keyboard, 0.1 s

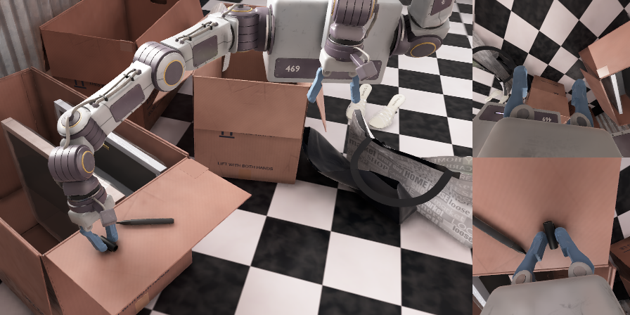R -230 661 554, 22 97 -14, -54 0 -84, 13. L 210 428 739, 0 100 0, -100 0 -3, 72. Camera 1106, 2 63 78, 100 -4 0

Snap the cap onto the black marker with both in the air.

R> r6 x13 L> f4 s6 k1 x40
